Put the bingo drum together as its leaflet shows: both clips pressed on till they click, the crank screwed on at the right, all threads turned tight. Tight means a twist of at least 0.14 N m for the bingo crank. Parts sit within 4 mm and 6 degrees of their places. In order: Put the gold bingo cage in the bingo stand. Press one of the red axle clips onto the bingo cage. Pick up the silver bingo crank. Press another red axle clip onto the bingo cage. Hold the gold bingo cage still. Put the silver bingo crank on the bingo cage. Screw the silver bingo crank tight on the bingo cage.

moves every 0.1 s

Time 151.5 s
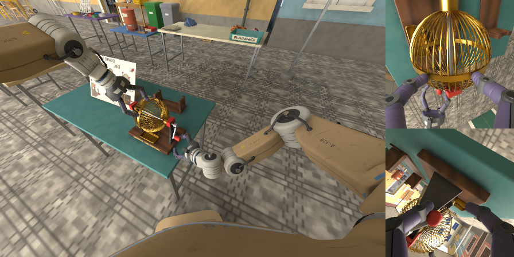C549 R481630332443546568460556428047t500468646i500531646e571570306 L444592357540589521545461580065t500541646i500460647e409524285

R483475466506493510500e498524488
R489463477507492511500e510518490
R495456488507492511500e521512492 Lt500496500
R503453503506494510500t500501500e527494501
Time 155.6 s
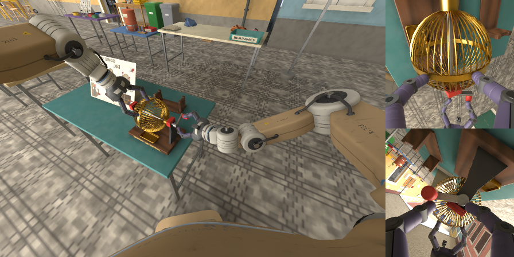C549 R488607346435537566459557428044t500471645i500531646e588557308 L444593357540589521545461580065t500542647i500461646e409525286

R504506504499502498500
R503505504499502498500t500496501 Lt500495500
R502506503499502498500 Li500502501
R502505503499501498500 Lt500495499
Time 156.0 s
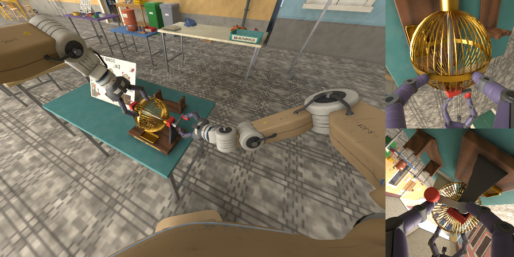C549 R489609348438539567459557429046t500468646i500531646e587557308 L444592357540589521545461580065t500542647i500461646e409525286

R502505502499501499500
R502504501499501499500 Lt500494499i500502501
hold
hold
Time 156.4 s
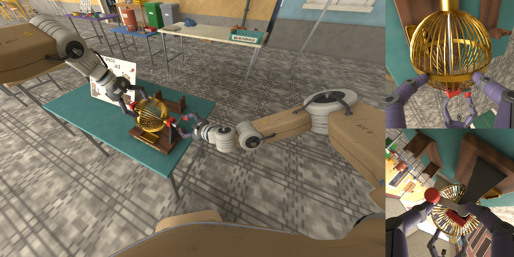C549 R490610348438540568459557429046t500468646i500531646e587558308 L444593357540589521545461580066t500542646i500459647e409525286

L501501498t500493500
R502503501 L501500498
R502508502498501499500
R503513503497503497500
